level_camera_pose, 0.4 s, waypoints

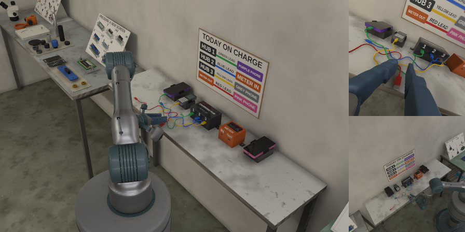R -40 1129 1498, 72 34 60, 66 -11 -74, 23. Base. Camera 2024, 1 59 80, 100 -1 0
R490782625572534560566489426023 B500500500

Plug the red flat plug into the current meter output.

R490786624572534560566489426023
